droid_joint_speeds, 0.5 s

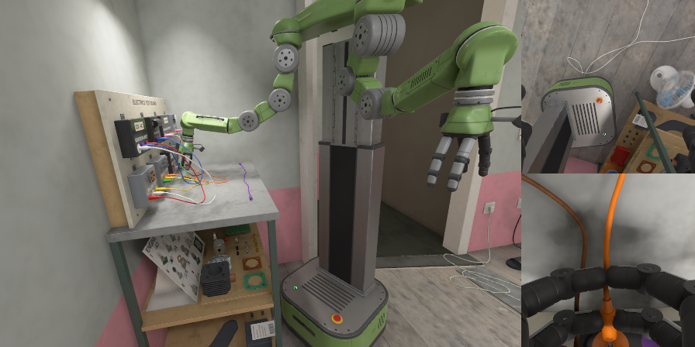R joints 47 11 38 50 37 -104 -73, 467 -587 902, 21 -12 -97, 52 86 0, 0, tips 18 -7 130, 18 5 130, -18 10 129, -18 -11 129. L joints 61 -45 94 66 115 154 -134, 239 479 1019, 0 -1 -100, 99 -14 0, 126, tips 18 74 147, 18 -74 147, -18 -74 147, -18 74 147. Torso joints 791. Base. Camera 876 598 1199, -58 -76 -28, -78 62 -7

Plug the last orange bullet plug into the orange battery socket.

[-0.02, 0.11, -0.03, -0.08, 0.00, 0.00, 0.02, 1.00, 0.000, 0.000, 0.000, 0.000, 0.000, 0.000, 0.000, 0.000, 0.000, 0.000, 0.000, 0.000, -0.01, 0.00, 0.00, 0.00, 0.00, 0.00, 0.00, 0.00, 0.000, 0.000, 0.000, 0.000, 0.000, 0.000, 0.000, 0.000, 0.000, 0.000, 0.000, 0.000, 0.000, 0.000, 0.000, 0.000]
